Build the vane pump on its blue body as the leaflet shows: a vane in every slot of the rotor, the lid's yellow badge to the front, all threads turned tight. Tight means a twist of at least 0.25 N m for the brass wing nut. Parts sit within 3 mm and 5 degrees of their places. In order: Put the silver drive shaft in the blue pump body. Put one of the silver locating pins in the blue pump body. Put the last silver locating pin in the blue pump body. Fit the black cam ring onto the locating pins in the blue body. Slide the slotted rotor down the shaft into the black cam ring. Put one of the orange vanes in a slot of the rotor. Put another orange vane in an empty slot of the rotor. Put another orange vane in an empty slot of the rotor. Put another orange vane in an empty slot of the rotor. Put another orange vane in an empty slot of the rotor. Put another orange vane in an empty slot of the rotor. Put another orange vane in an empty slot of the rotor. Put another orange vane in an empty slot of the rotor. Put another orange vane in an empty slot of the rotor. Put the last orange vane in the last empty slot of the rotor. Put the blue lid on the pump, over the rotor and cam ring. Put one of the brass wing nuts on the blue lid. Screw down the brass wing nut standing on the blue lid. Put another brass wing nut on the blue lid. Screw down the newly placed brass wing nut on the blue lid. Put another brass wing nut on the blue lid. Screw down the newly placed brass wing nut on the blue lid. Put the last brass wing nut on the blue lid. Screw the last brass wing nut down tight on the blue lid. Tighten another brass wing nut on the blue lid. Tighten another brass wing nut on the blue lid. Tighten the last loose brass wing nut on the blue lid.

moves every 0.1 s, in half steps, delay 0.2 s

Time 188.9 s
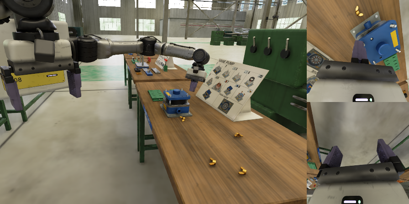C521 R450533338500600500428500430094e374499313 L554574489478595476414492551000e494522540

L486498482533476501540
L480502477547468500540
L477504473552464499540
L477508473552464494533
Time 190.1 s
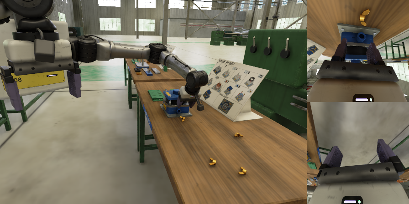C521 R450533338500600500428500430094e374499313 L543591476484585549403495477054e508530519

L499514502e502498496
L502504501
hold
L500500500500500500500
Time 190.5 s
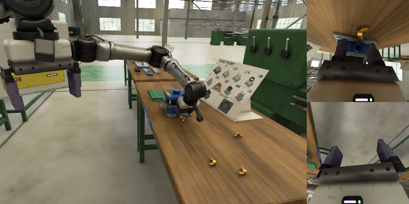C521 R450533338500600500428500430094e374499313 L542599475484582555404500471054e509533515

hold
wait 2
L498504499
L498512499
L499520497
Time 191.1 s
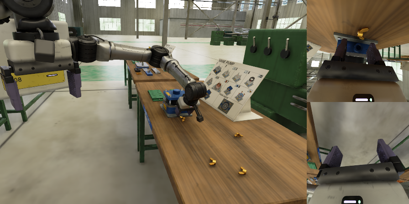C521 R450533338500600500428500430094e374499313 L542599475484582555404500472054e509533515

L499526497
L498522499
L498514499
L500506500501500498500
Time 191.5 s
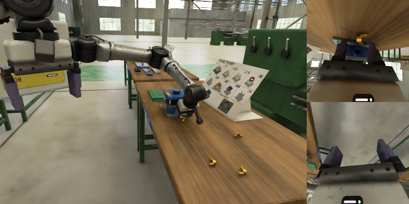C521 R450533338500600500428500430094e374499313 L541603474483582555404500472054e510535513

hold
hold
L500500500500500500460
L500500500500500500460
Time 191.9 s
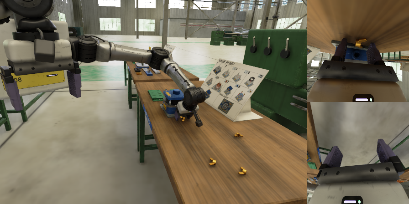C521 R450533338500600500428500430094e374499313 L541605474484582555404501472054e510535513

L500500500500500500460
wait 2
L500500500500500500460
L500500500500500500461
hold
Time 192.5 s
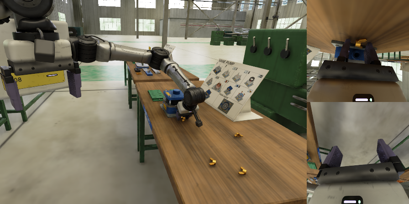C521 R450533338500600500428500430094e374499313 L541605474484582555404501472035e510535513

hold
hold
hold
hold
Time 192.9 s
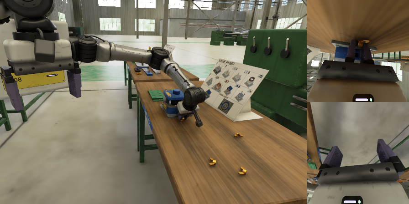C521 R450533338500600500428500430094e374499313 L541604474484582555404501472016e510535513

L500488500
L500474500
L500462500
L503460495500498500500
L511484477499486502500
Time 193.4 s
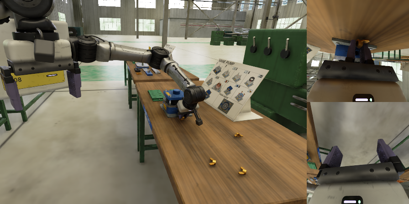C521 R450533338500600500428500430094e374499313 L541602474484582555404501472016e509534514

L522512460499474502500
L520530459500474500500
L515534469500482500500
L506530487500490500500
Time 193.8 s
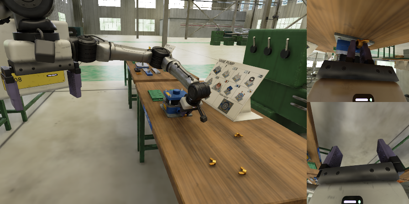C521 R450533338500600500428500430094e374499313 L544598470478582553407500462016e511535510

L502518496
L502508501
hold
hold
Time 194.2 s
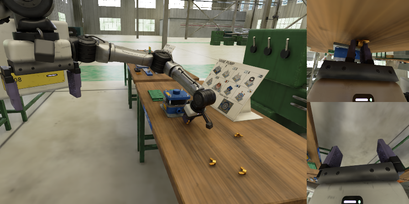C521 R450533338500600500428500430094e374499313 L546604466473582551411500454016e512538504

hold
L500500500500500500538
hold
hold
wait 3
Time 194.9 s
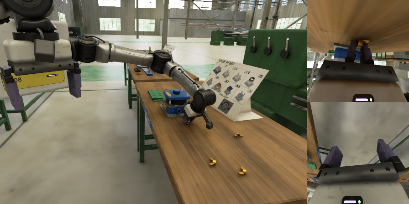C521 R450533338500600500428500430094e374499313 L546605466473582551411500454024e512538504

hold
hold
hold
hold
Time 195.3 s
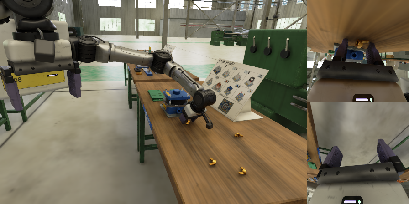C521 R450533338500600500428500430094e374499313 L546605466473582551411500454054e512538504

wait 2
L500480500498504499500
L500460500497510496500
L503456499494524495500e498472523
L503466499491540491500e495472529
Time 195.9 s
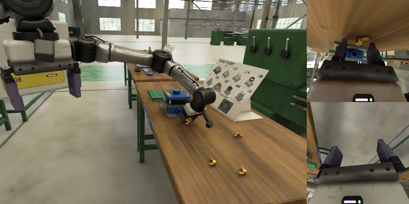C521 R450533338500600500428500430094e374499313 L546600466476583551410500457054e512536505

L504482497492550489500
L504496497495554488500
L504500497499556488500
L504500497503558488500
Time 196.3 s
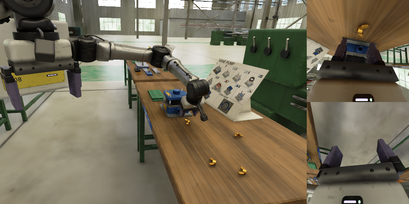C521 R450533338500600500428500430094e374499313 L547596465497586550401505485054e511532510

L504500497509556486500
L502498496511556486500
L502498496515554487500
L504498497520552487500
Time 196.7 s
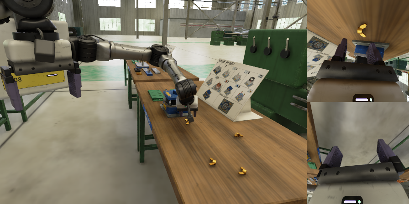C521 R450533338500600500428500430094e374499313 L547596464526583549405514528054e509531515

L504496495523552485500
L502496496528550485500
L502496496532546484500
L502496496532544484500
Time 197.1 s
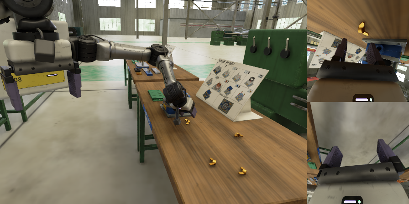C521 R450533338500600500428500430094e374499313 L548595464554571545426515565054e508532517

L502496496531538486500e503498495
L501498498528528487500
L501508498518516491500
L500520500
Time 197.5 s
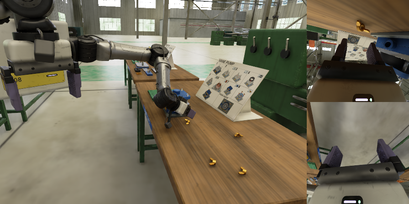C521 R450533338500600500428500430094e374499313 L548594463574554540450504586054e508532517

L500516500
L500506500500500500500
L500500500
hold
